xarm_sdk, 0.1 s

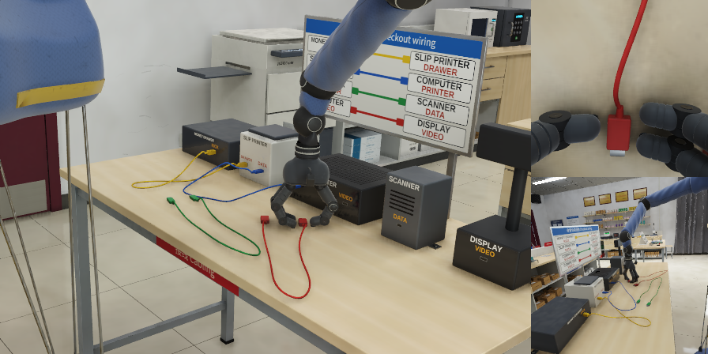R 672 -251 802, 0 0 -100, -68 73 0, 32, tips 0 -28 158, 15 26 160, -15 26 160. Base. Camera -562 -1204 1426, 72 63 -31, 67 -74 4
arm.set_servo_cartesian([671.8, -250.9, 801.8, 179.8, 0.1, -137.3])
arm.set_gripper_position(180)
arm.move_thumb(0.0, -28.2, 158.2)
arm.move_index(15.2, 26.4, 159.5)
arm.move_middle(-15.2, 26.5, 159.6)
base.move(0.0, 0.0, 0.0)

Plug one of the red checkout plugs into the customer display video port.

arm.set_servo_cartesian([671.8, -251.0, 799.5, 179.7, 0.1, -137.4])
arm.set_gripper_position(140)
arm.move_thumb(0.0, -24.3, 158.2)
arm.move_index(15.2, 22.4, 159.6)
arm.move_middle(-15.2, 22.4, 159.6)
